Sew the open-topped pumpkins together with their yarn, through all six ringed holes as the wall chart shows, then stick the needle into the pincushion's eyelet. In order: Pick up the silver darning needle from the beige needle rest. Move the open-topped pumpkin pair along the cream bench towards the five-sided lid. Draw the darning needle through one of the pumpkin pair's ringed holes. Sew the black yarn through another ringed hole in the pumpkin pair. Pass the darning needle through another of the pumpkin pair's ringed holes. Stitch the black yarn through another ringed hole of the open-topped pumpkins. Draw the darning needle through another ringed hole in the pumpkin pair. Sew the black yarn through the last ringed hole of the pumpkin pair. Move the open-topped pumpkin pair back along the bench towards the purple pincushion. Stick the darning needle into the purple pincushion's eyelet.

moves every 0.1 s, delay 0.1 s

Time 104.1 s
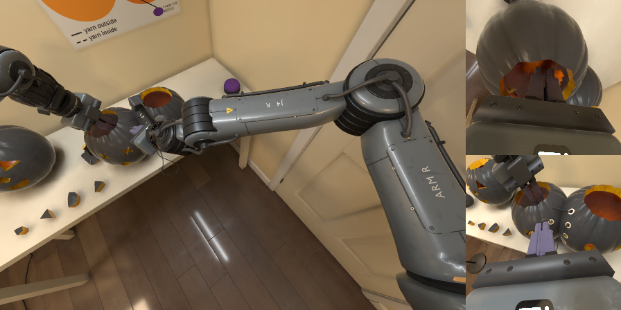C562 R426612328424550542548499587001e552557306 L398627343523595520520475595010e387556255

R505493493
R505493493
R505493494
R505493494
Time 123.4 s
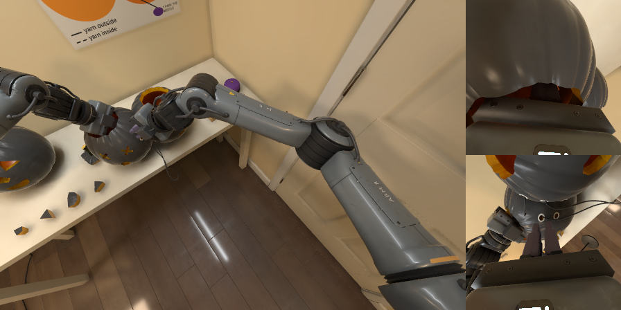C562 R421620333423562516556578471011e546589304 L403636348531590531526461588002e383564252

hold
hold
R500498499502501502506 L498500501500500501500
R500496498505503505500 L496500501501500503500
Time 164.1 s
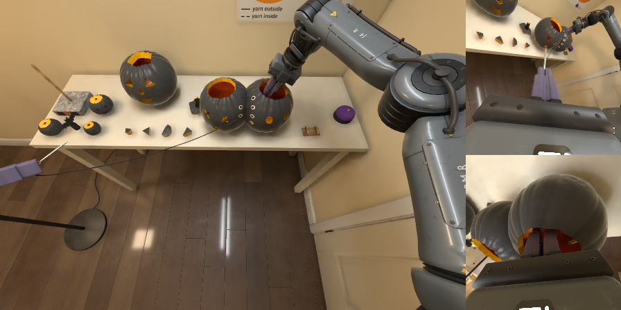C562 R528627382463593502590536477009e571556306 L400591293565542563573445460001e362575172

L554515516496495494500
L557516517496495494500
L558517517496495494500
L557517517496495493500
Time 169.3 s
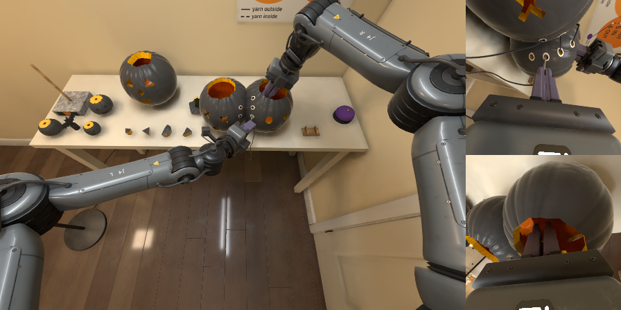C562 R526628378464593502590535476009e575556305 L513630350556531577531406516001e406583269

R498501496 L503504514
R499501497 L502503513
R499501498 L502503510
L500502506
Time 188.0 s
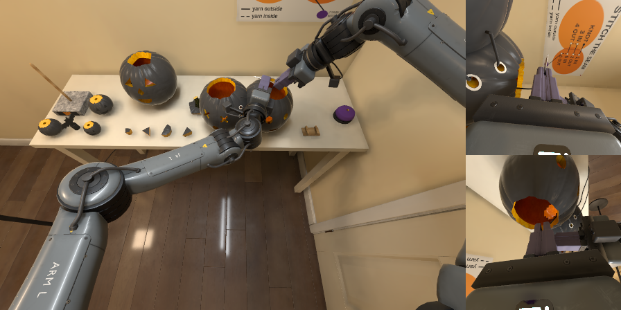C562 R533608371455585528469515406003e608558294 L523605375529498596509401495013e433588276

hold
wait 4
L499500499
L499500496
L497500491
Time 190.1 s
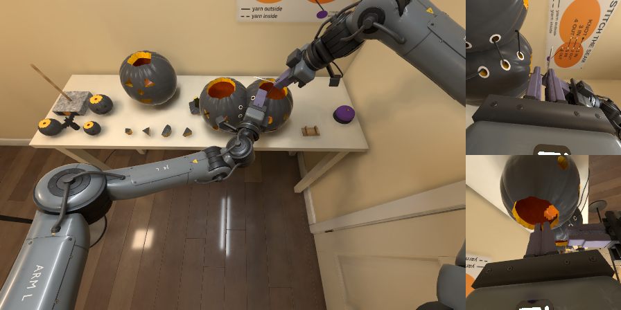C562 R533608372457586528474518405003e607557294 L519612360534497594517402491013e423587274

R511499511509482485500e486483504 L492534473505509512500
R512499513510479483500 L491535474505508512500e488512494
R512499514511478483500 L492535474506509512500e482526488
R509502512511477483500 L493534475505509511500e479531484
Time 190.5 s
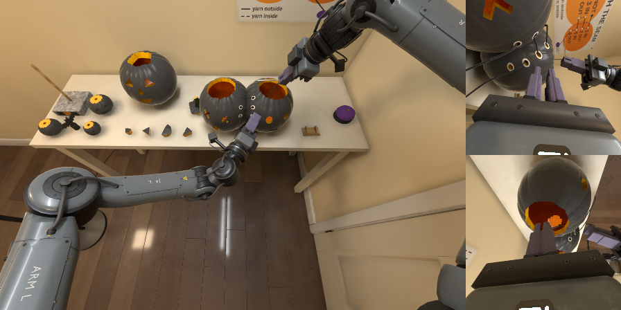C562 R538607377468590529508533406003e601550296 L515627348547497588532408479013e416592271

R506505510511476483500 L495530478505508510500e486522488
R504505510510475484500 L501522490504506507500e498511495
R503506510509476485500 L507514503502504505500e505509499
R499507508508478487500 L513507512e508512499
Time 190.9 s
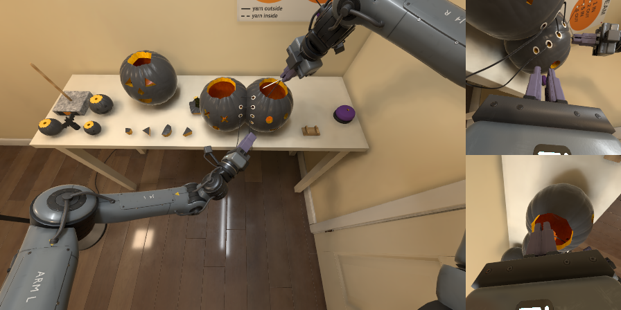C562 R540610381479592534550540423003e596547298 L514639342557498582542414469013e414600268

R496510503505480490500 L514503517
R492512500502483493500 L511500517500500500500
R489513499501485496500 L507499515
R488513497500485497500 L502500511
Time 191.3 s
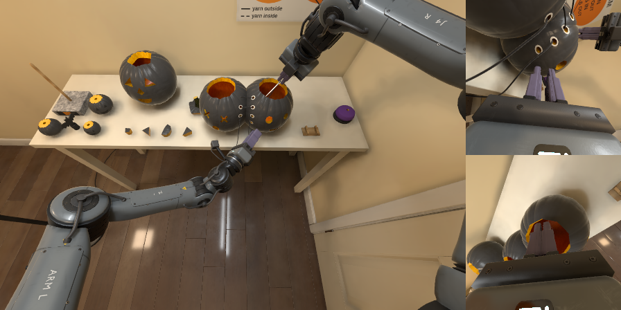C562 R538614383482592534575535444003e592547299 L519640349558498582542415469013e419602269

R488514496500486497500 L498500507
R488514497499487498500 L494500507
R488514498498488499500 L492499507
R488512499497490501500 L492499507
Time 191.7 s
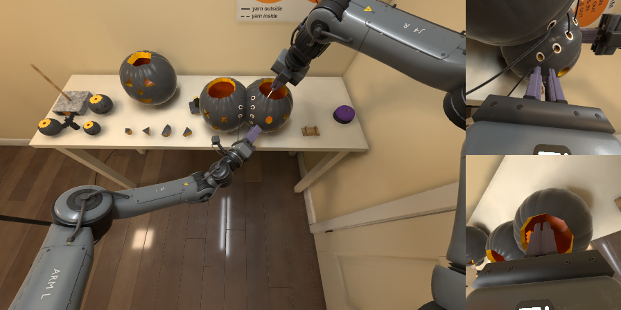C562 R532620381479593529586532461003e589549301 L518640352558499582543415469013e419602269

R489513498495491503500 L493500506
R490513498494493505500 L494500505
R489512498494493505500 L495500504
R489512498493493505500
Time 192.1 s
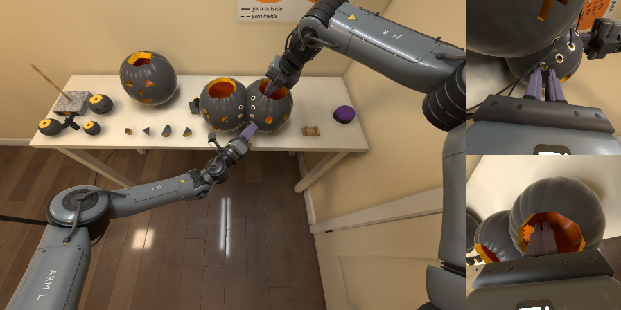C562 R527626381471594519589534470003e584553303 L515640355558499582542415469013e417601269

R489512498493493505500
R490512498494493505500
R490511498495494504500
R492509499495495503500
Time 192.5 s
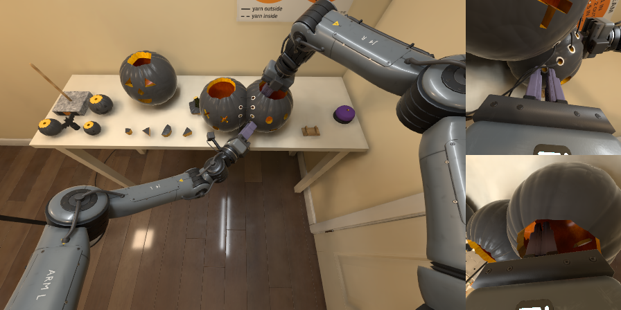C562 R523631380463593506590538477003e576557306 L515640355558499582542415469013e417601269

R494506499496496503500
R496504498498497502500
R498503498499497502500
R497502498499496503500
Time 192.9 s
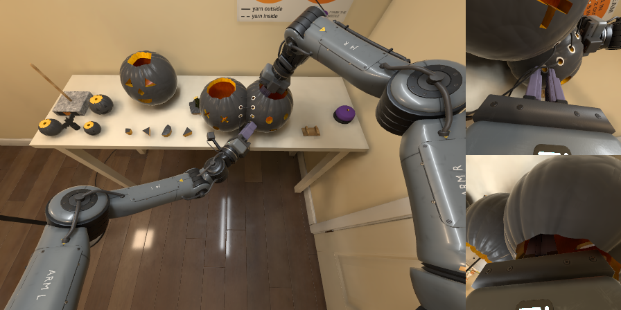C562 R520634379459591499589540480003e571559307 L515640355558499582542415469013e417601269

R496502497499495503500
R496502496499496503500
R497502497499497503500
R499501498
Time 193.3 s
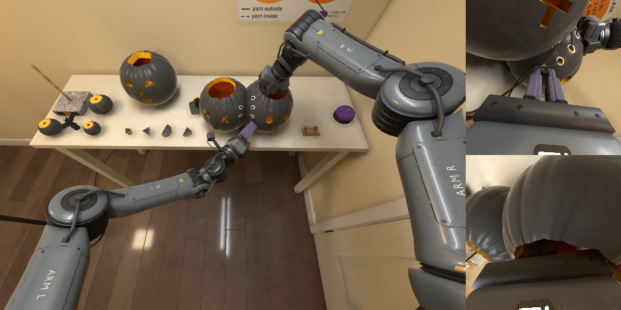C562 R519635378455589495589544485003e571560307 L515640355558499582542415469013e417601269

hold
hold
R499500499500498501500
R499500498500497502500
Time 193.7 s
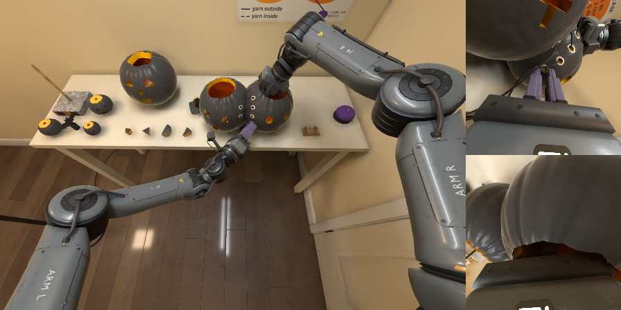C562 R518635377454589494588545486003e571560307 L515640355558499582542415469013e417601269

R498501497500497503500
R497501496500496504500 L501500500
R497502494500496504500 L501500501
R497502494500496504500
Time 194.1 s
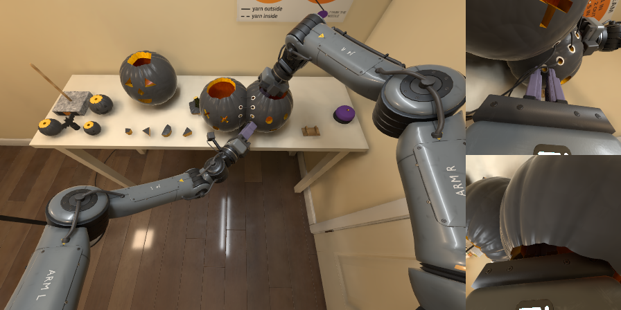C562 R517635376451587492587549491003e572561307 L515640355558499582542415469013e417601269

R498501495500497503500
R498501496499498503500
R499501497
hold
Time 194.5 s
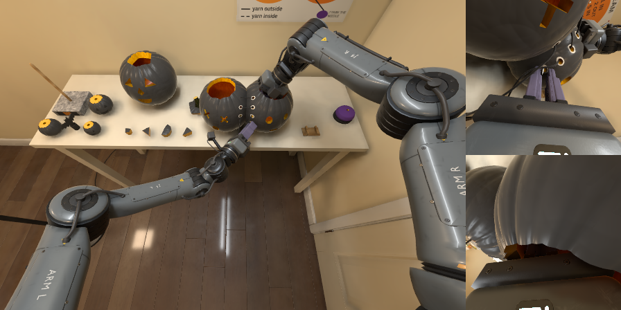C562 R516636374447584489585553494003e575562307 L515640355558499582542415469013e418601269

hold
L500500500500500500487
hold
hold
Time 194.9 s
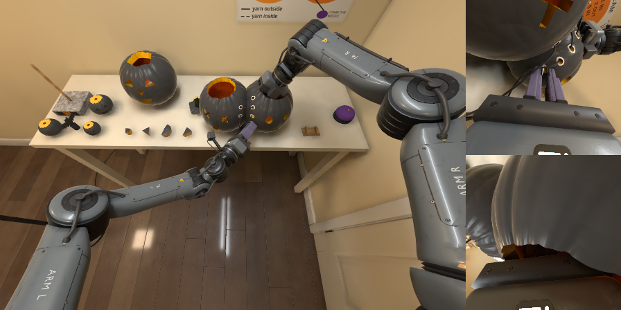C562 R516636373447584489585553494004e575562307 L515640355558499582542415469013e418601269

hold
L501498500
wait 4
R500500500
hold
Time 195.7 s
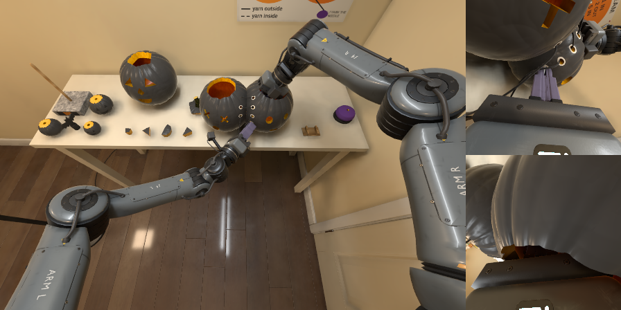C562 R516636373447584489585553494004e575562307 L515640355557499582543415469002e418601269

hold
R500500500500500500510
R500500500500500500505
hold
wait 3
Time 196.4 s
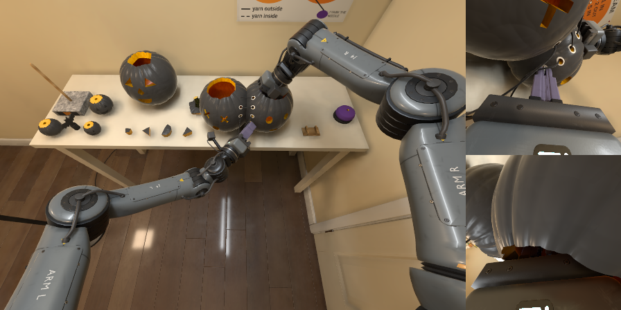C562 R516636373447584489585553494007e574562307 L515640355557499582543415469002e418601269

hold
hold
hold
hold
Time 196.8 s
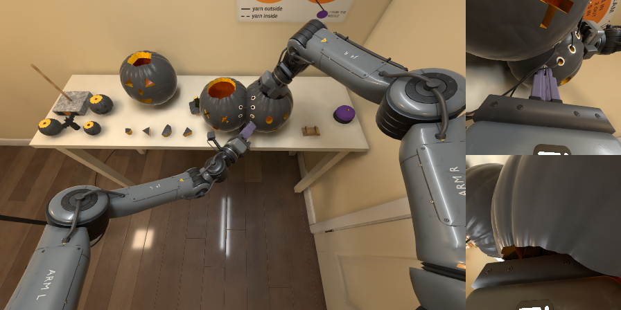C562 R516636373447584489585553494007e574562307 L515640355557499582543415469002e418601269

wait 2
L500500499
L500501497
R501499501501500499500 L499501494499499500500
R503499501502499497500 L499501491496497499500
R505498502503499494500 L499500491494495499500
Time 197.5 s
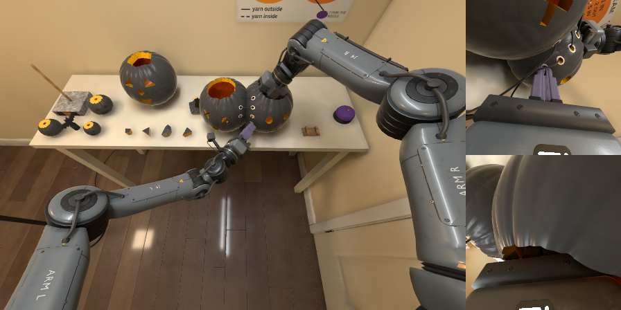C562 R516636374447584489585552494007e575562306 L515640354557500582543415470002e417601268

R508497504504499491500 L500499491492493500500
R509495505505499490500 L501498492491493500500e497494501
R509493505505499491500 L501499492491493499500e498495501
R510492505504500493500 L501499491493494499500
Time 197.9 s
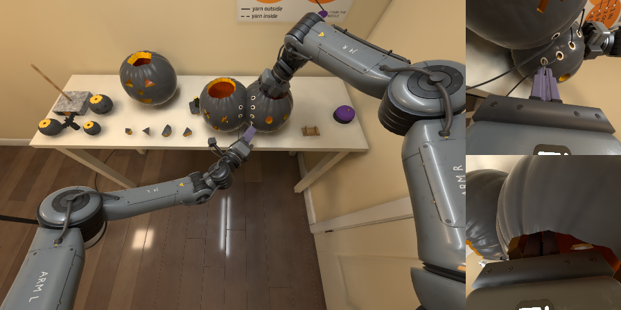C562 R520634375459591495591541499007e572557306 L515640350548510587544411486002e415600268

R510492506503500496500 L500500490495497500500
R509491508502500498500 L500500490497499500500
R508492510502501499500 L499500491
R508493511 L500500491
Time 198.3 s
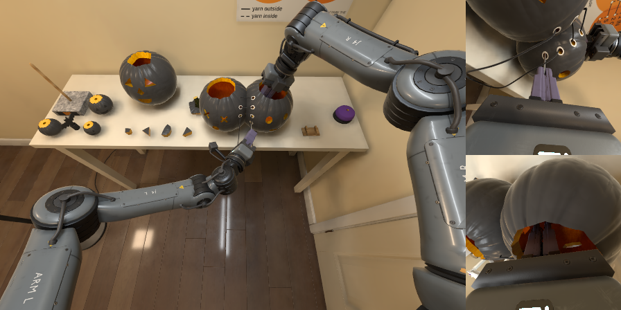C562 R524631378464593498593536501007e571554306 L515639346544516588544410494002e413600268

R509495511501501499500 L500500490
R506496509 L499500490
R503497505501500500500 L499501490
R502498503 L500500488
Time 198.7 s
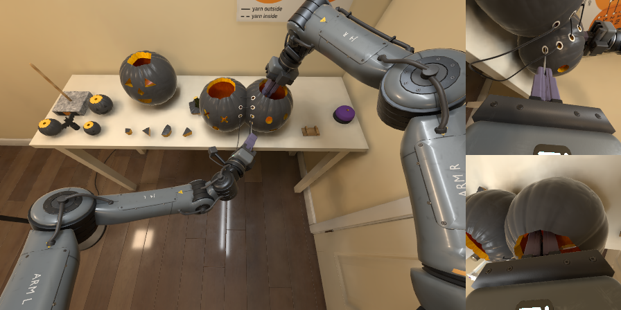C562 R527628383465594500594535500007e567554306 L515639341544516588544410494002e412600267

L500500486
L498500484e497499499
L497501481e496498499
L491499480498504498500
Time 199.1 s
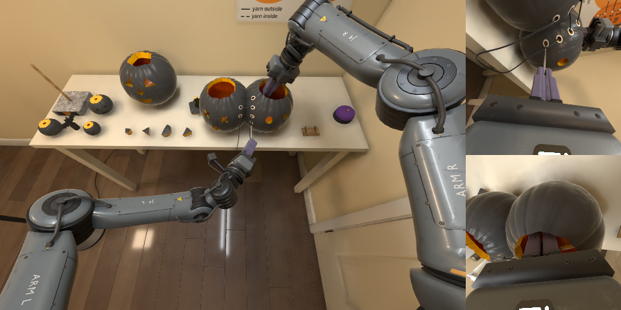C562 R528628383465594501594535501007e567554306 L514640334544516588544410494002e410600266

L482496481495509495500
R499500500 L472493484493514493500
L464490486490518491500e446465473
L459488486488521490500e448460468
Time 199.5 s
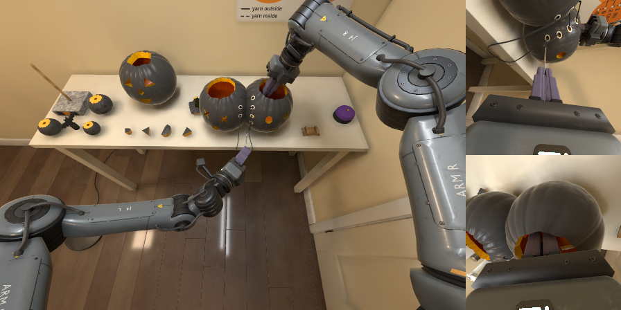C562 R528628383465594501594535500007e567554306 L505637326559518579535407496002e392591258

L457487486488522489500e455465465
L457488485488522489500e463472465
L456488484488521490500e471477468
L454487482490518492500
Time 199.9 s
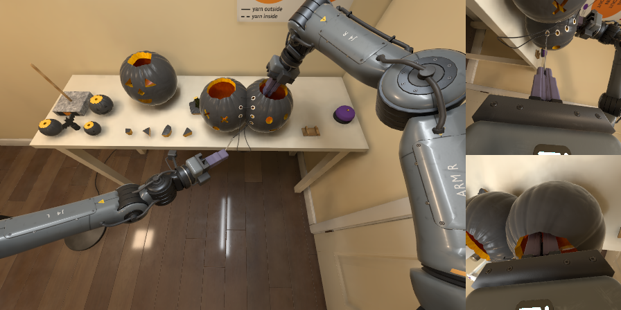C562 R528628383465594501594535500007e567555306 L486632320583519553519402504002e375578243

L453487481492514493500
L452489479494511495500
L452490477495508496500e480497460
L452489476496507496500
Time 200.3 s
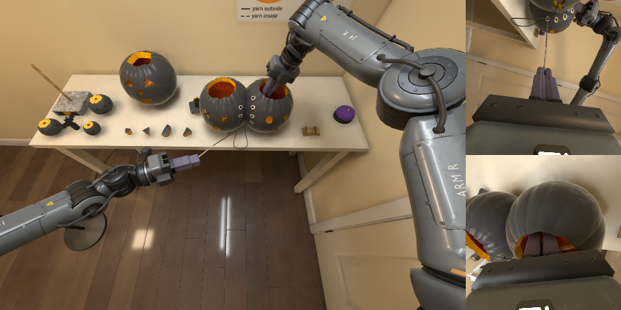C562 R528628383465594501594535500007e567554306 L465626311593515534512401512002e366575226

L452489476496507497500
L452489477496507497500
L451489478496507497500
L451489477496507497500
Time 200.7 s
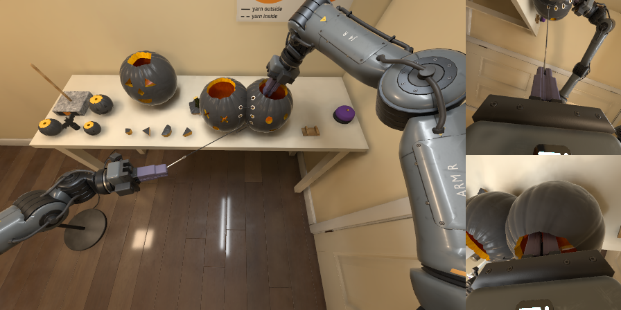C562 R528628383465594501594535500007e567554306 L444622300596512524508402517002e361573211

L452489477497507496500
L453489477497507496500
L455489478497506497500
L460490480497505498500
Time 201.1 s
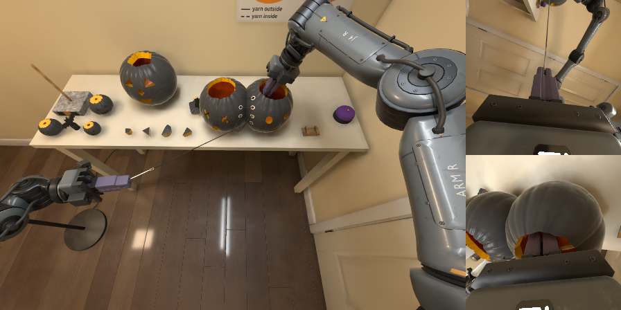C562 R528628383465594501594535500007e567554306 L423617290599508514505402521002e359573200

L468493482498504499500
L475494485
L479495487500501499500
L482496488
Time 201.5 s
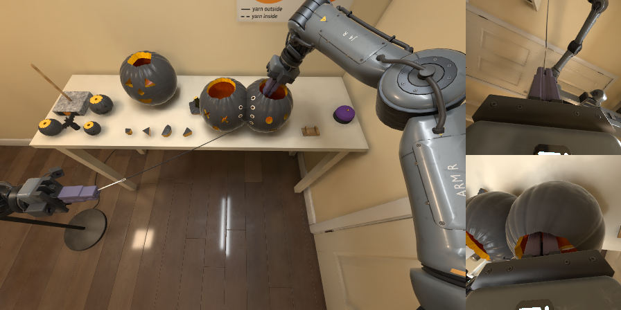C562 R528628383465594501594535500007e567554306 L410614282599507510504403523002e359572194

L484496489
L487496491
L492498494
L496499497
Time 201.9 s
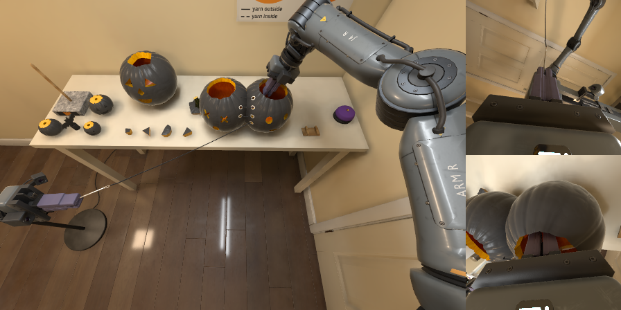C562 R528628383465594501594535500007e567554306 L403612278599506510504403523002e359571191

hold
hold
hold
L500500501
R501497499501500499500 L503499504500500499500
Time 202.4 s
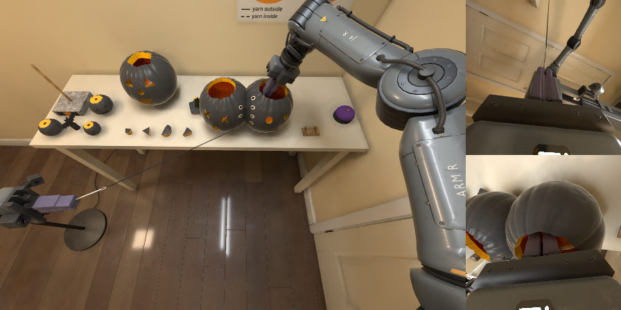C562 R528628383465594501594535500007e567554306 L403612277599506509504403523002e359570191

R502494498 L507498507501500497500
R505491497502501499500 L512496512502500495500
R506489495503502498500 L514495516502499494500
R506485494503502498500 L517494518502499492500
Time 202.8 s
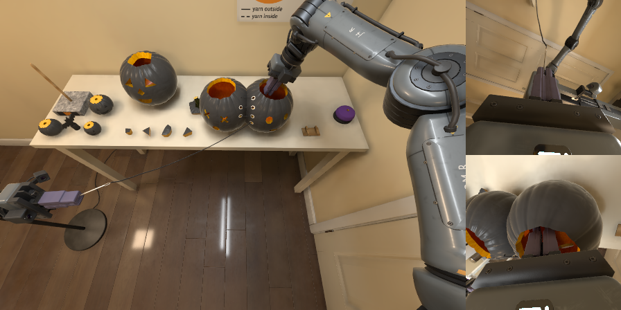C562 R529625382467594504594533500007e573551305 L407611282600501509499402521002e359575194

R505481493504502499500 L519492520503499491500
R503477492506502499500 L521492522503499490500
R501474492506502499500 L522493522503499490500e505524522
R499473493505505499500 L521493523503499490500
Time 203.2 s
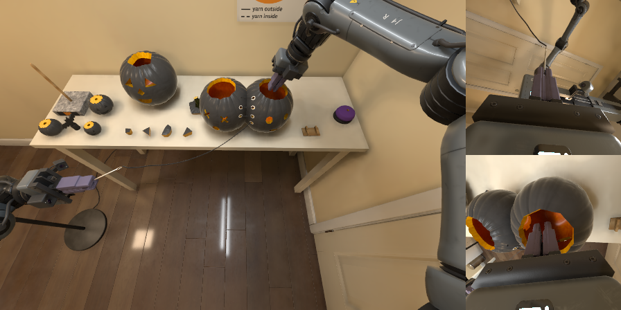C562 R531616379469594512595531500007e584544301 L415607291599487510486403517002e360585203

R497474496503511501540 L521492523503499490500
R495479498501521503540 L521493523503499490500
R493485498499533505540 L521492522503499491500
R490490499498541507540 L520492522503499491500
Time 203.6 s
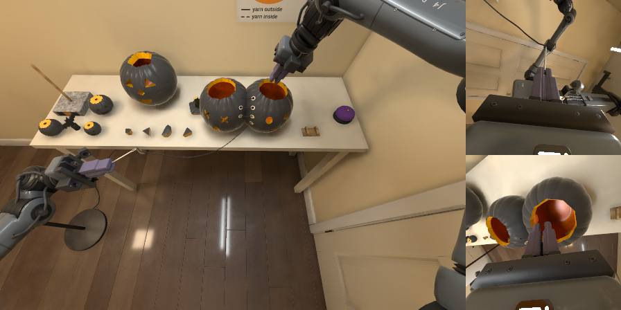C562 R529606377471593523591534477010e590542298 L424604301596472510471405512002e365597212

R490493499498546508540 L520492523503499491500
R490494499498549508540e492498502 L521493523502499491500
R490494498497549508540e482488501 L521493522503499490500
R490494497497549508533e474479499 L520493522503499490500
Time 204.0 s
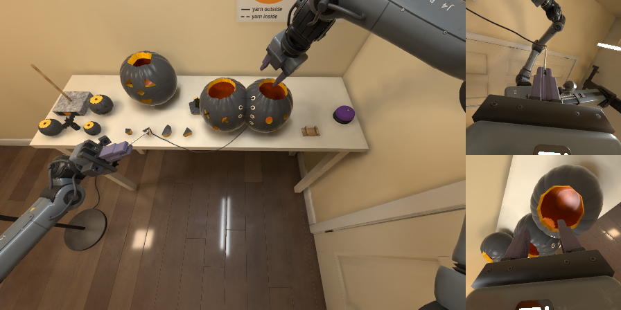C562 R525602377483591537549541423068e587541298 L434600311591459509458410508002e372607222

R491495497498549508500e469477498 L520492523503499491500
R490497497498548511500e470482498 L520492523503499491500
R489499496498548514500e473487498 L519493523503499491500
R487502495499547516500e479494500 L520493522502499491500
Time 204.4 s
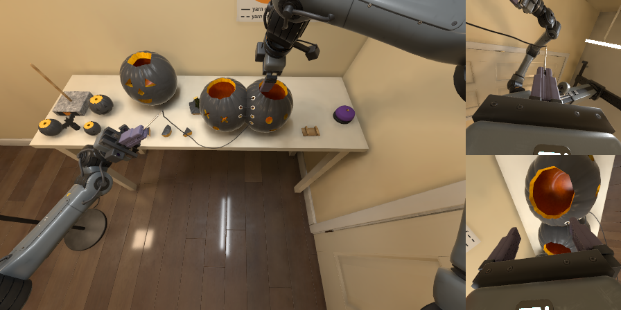C562 R521600375497591541487540409093e577534298 L441597320585447508447415503002e380614231

R485504495500546518500e485498501 L520492522502499490500
R485506495500545520500e490502502 L520493522503499490500
R486505496500545521500e491502502 L520494522503499491500
R486506497500543519500e491504502 L520493522503499491500
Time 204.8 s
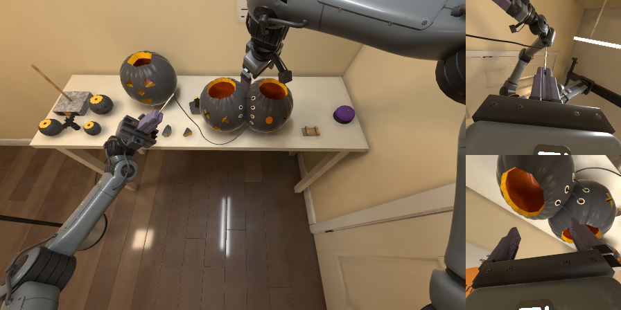C562 R514602373501591541416523450093e569532298 L451594331575434506434425499002e398623244

R487508498501538517500 L519492523503499491500
R491511500501528513500 L519493522503499491500
R495513503500517508500 L519493521502499491500
R498514505500508504500 L516494518502499492500
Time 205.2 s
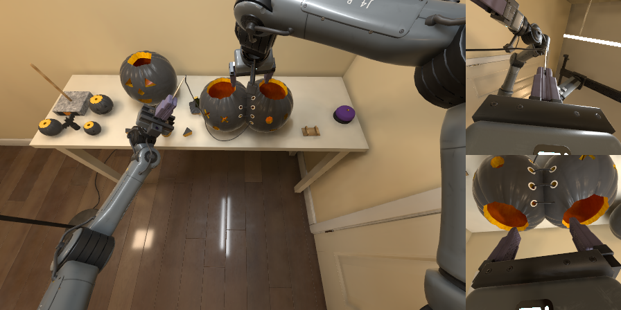C562 R509606373501591541400502498093e566537300 L460591341565424503424435494002e417625254

R499511505 L511496513502500495500
R500506503500500500500 L506498507501500497500
L502499503
hold
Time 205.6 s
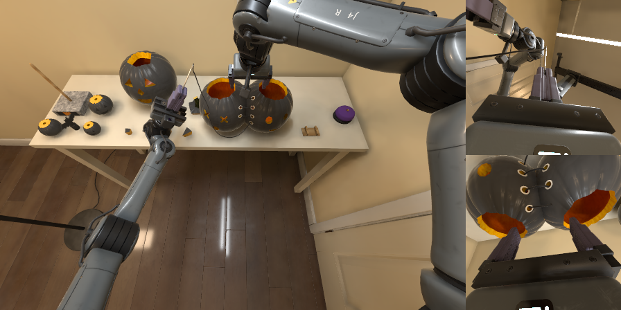C562 R509610374501591541400500502093e565539301 L464589346559419502419441493002e425624258

R500501500
hold
hold
hold
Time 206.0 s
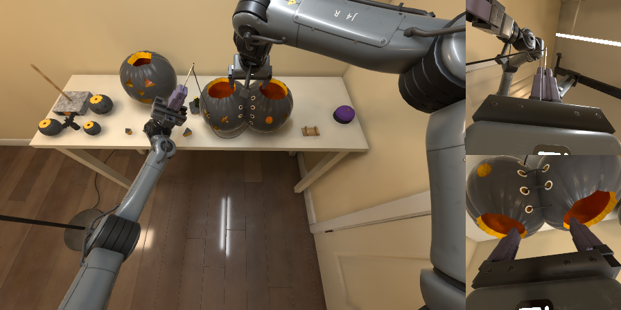C562 R509610374501591541400500502093e566539301 L464589346559419502419441493002e425624258

R500502501
R500504502
R500507503
R500509505
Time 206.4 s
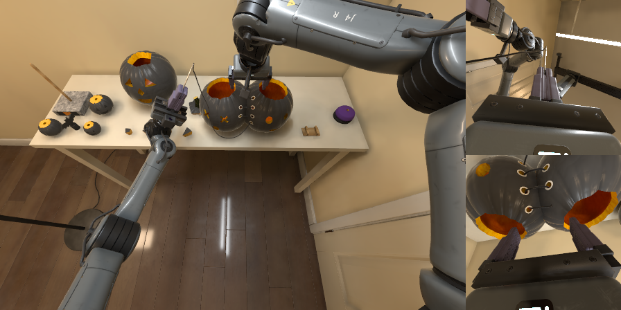C562 R509612375501591541400500502093e565540302 L464589346559419502419441493002e425624258

R500510505
R499510505
R500510505
R500510505
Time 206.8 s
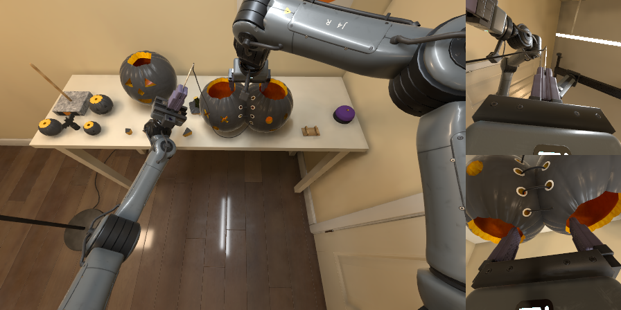C562 R509616377501591541400500502093e564543303 L464589346559419502419441493002e425624258

R500510504
R500510504
R500508504
R500506503
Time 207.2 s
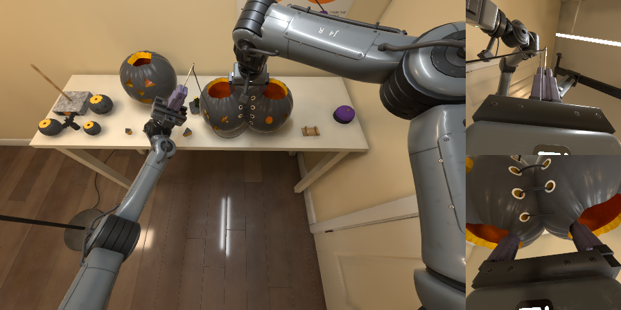C562 R509621379501591541400500502093e563546304 L464589346559419502419441493002e425624258

R500504502
hold
hold
R500500500500500500460
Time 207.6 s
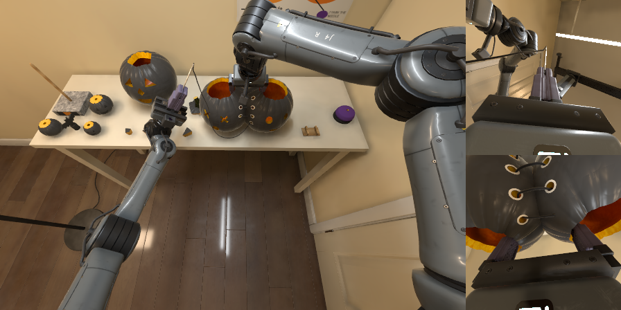C562 R509622380501591541400500502093e563546304 L464589346559419502419441493002e425624258

R500500500500500500460
R500500500500500500460
hold
R500500501500500500490
R500499502500500500490e498496499
R500499502501500500490
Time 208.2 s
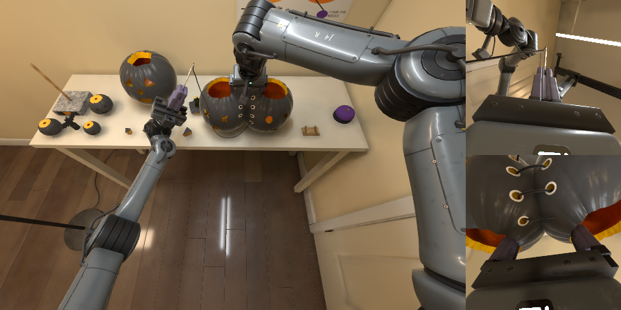C562 R509622380501592540400500502089e562546304 L464589346559419502419441493002e425624258

R500499502501500500490
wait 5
R500498502
R500496502
R500492502
R501487502
